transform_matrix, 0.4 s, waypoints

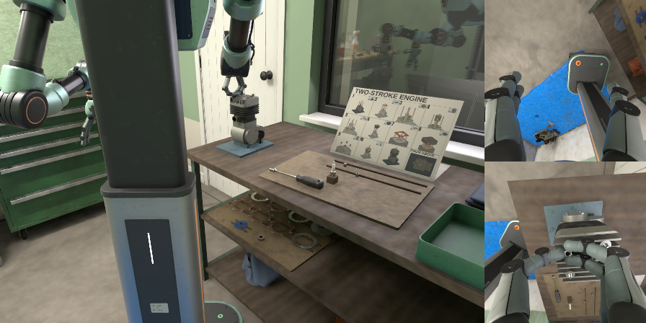R 633 -182 239, -1 0 -100, 68 -74 -1, 0, tips 0 -9 129, 12 7 130, -12 6 130. L 276 255 171, 0 0 -100, 0 -100 0, 126, tips 0 75 145, 12 -74 147, -12 -74 147. Base. Camera -784 -250 540, 92 3 -40, 2 -100 -2
right matrix: 0.736 0.677 -0.007 0.633 0.677 -0.736 0.002 -0.182 -0.003 -0.006 -1.000 0.239; gripper: 0.000; thumb: 0.000 -0.009 0.129; index: 0.012 0.007 0.130; middle: -0.012 0.006 0.130
left matrix: 1.000 -0.001 -0.002 0.276 -0.001 -1.000 -0.004 0.255 -0.002 0.004 -1.000 0.171; gripper: 0.126; thumb: 0.000 0.075 0.145; index: 0.012 -0.074 0.147; middle: -0.012 -0.074 0.147
base: 0.000 0.000 0.000

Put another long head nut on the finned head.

right matrix: 0.980 -0.199 -0.001 0.637 -0.199 -0.980 0.004 -0.182 -0.002 -0.003 -1.000 0.240; thumb: 0.000 -0.006 0.128; index: 0.012 0.006 0.130; middle: -0.012 0.004 0.130
left matrix: 1.000 -0.002 -0.002 0.276 -0.002 -1.000 -0.005 0.255 -0.002 0.005 -1.000 0.171
